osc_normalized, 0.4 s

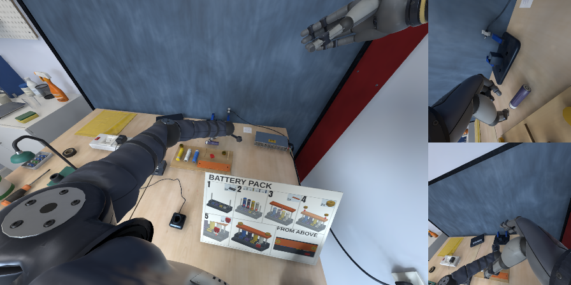R 561 38 610, -16 80 -57, 98 20 0, 96, tips 15 -12 123, 21 106 124, 4 106 125, -13 107 122, -28 104 102. L 684 370 63, -19 54 -82, -94 -34 0, 22, tips 15 -21 124, 15 -72 125, 6 -44 74, -10 -41 66, -21 -39 59. Base. Head 29 46. Camera 121 39 683, 61 33 -72, 48 -88 0

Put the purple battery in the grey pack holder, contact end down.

[0.000, 0.000, 0.000, 0.000, 0.000, 0.000, -1.00, 0.000, 0.000, 0.000, 0.000, 0.000, 0.000, 0.000, 0.000, 0.000, 0.000, 0.000, 0.000, 0.000, 0.000, 0.000, -0.020, 0.039, -0.114, 0.000, 0.000, 0.000, 0.55, 0.000, 0.000, 0.000, 0.000, 0.000, 0.000, 0.000, 0.000, 0.000, 0.000, 0.000, 0.000, 0.000, 0.000, 0.000, 0.000, 0.000, 0.000, 0.000, 0.000]
